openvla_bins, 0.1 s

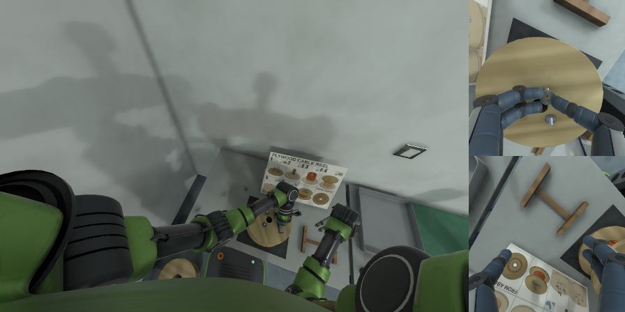R 465 322 802, 0 56 83, -90 35 -24, 112, tips 0 -65 145, 12 64 147, -12 64 147. L 223 337 849, 0 56 83, -1 83 -56, 11, tips 0 14 129, 12 -14 131, -12 -13 131. Base. Camera 1033, 0 -56 -83

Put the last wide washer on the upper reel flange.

128 128 128 128 128 128 227 128 128 128 128 128 128 128 128 128 128 129 129 128 128 128 0 128 128 128 128 128 128 128 128 128 128 128 128
